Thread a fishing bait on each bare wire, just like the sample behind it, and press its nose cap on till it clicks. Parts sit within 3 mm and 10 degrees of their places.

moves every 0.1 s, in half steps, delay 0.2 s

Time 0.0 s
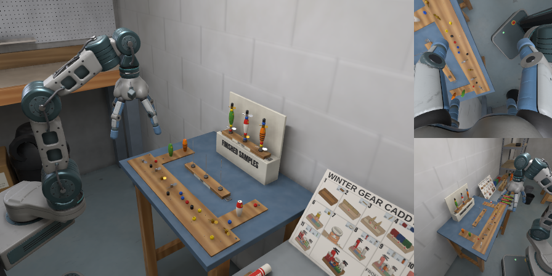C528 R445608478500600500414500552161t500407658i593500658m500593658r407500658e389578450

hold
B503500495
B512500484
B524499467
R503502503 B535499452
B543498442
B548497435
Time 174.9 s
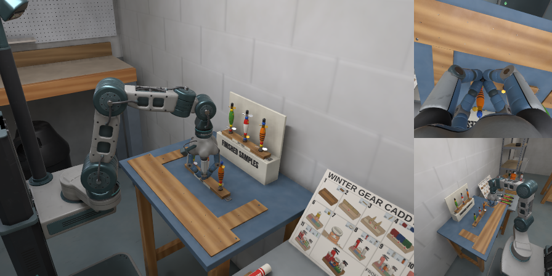C528 R504656485500600500499500600008t500486657i514500657m500513657r486500657e436581469

R555452550500520500500
R539468539500514500500
R522484522
R509496509500502500500
hold
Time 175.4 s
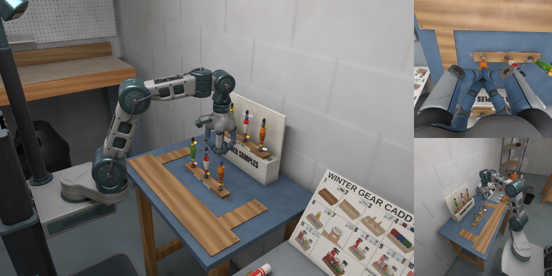C528 R517642497500600500516500599008t500486657i514500657m500513657r486500657e448584479

hold
hold
R500520500
R500538500
R500538500
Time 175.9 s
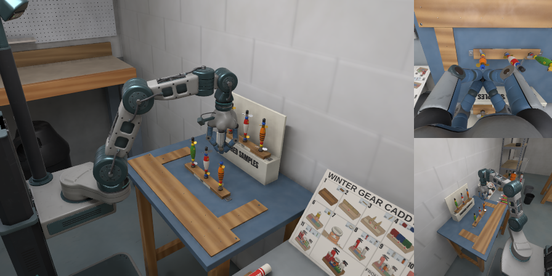C528 R518645498500600500516500599008t500486657i514500657m500513657r486500657e449585479

R500528500
R500522500
R500518500
R498516500
R500514500
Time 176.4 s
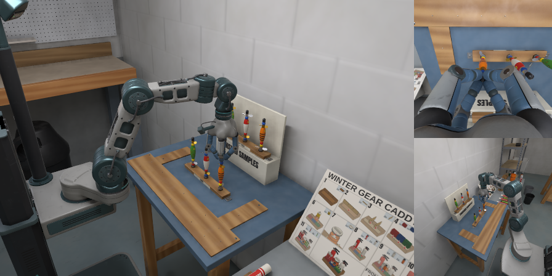C528 R518652498500600500516500599008t500486657i514500657m500513657r486500657e449585478

R500512500
R500514500e502504494
R500514500e502504494
Re504504498
hold
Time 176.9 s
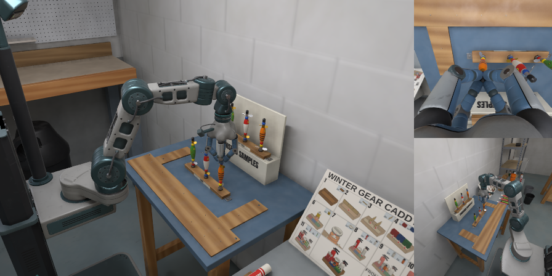C528 R518653498501600500516499599008t500486656i513500657m500513657r487500657e449585477

hold
R500506500t500503499i494500498r507500496
R500500500
R500498500
R500496500
R500496500
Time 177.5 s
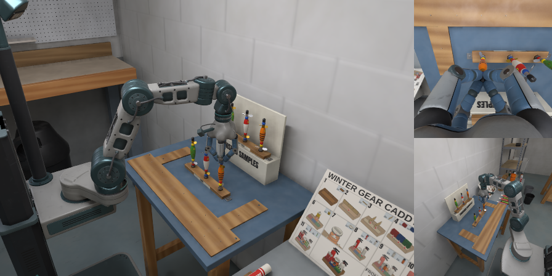C528 R518652498500600500516500599009t500486657i514500657m500513657r486500657e449585477

R500496500
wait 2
R500498500t500502499i497500498m500497498r504500498
R500496500t500501500i499500500m500500499r499500500
R500484500t500498500i502500500m500502500r498500500
R496468498t500499500i501500500m500501500r499500500
R485448491t500497500i503500500m500503500r497500500
R469436480t500494500i507500500m500507500r494500500
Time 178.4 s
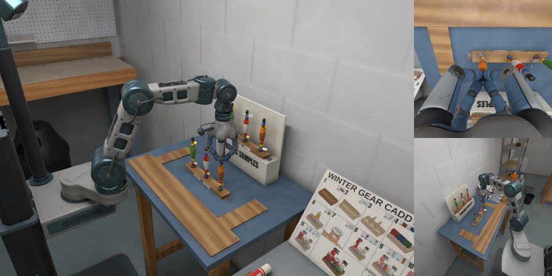C528 R518650498500600500516500599011t500485657i515500658m500514657r485500657e448585478

R445446460t500483500i517500500m500518500r483500500
R424466444t500495500i506500499m500506500r494500500
R414488440t500488500i513500499m500514500r486500500
R416502442t500495500i506500500m500506500r494500500
R433506455t500483500i517500500m500517500r483500500
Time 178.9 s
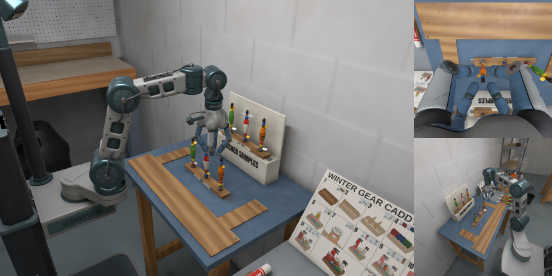C528 R505637488501600500516499599034t500473657i526500657m500526657r474500657e432580469

R456506469
R477504484
hold
R498500500
hold
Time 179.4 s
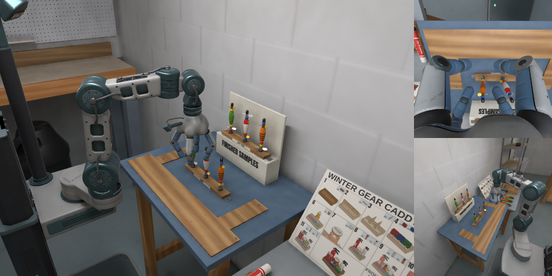C528 R492639479501600500516499599068t500456657i543500657m500543657r457500657e421578464

hold
R500500500
hold
hold
hold
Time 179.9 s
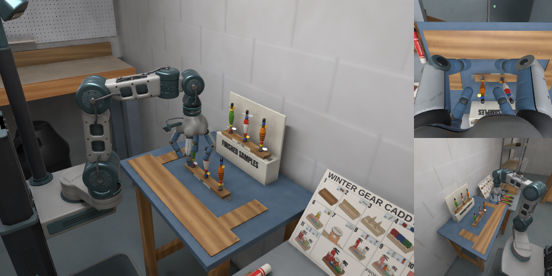C528 R492639479500600500516500599069t500456657i544500657m500544657r456500657e421578464

hold
hold
hold
hold
hold
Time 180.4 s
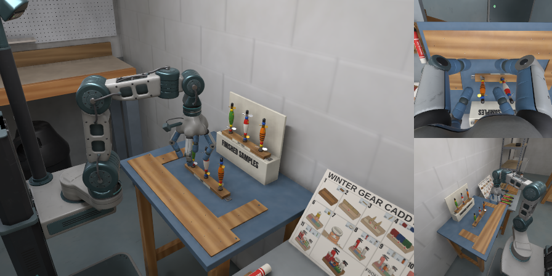C528 R492639479500600500516500599069t500456657i544500657m500544657r456500657e421578464

done
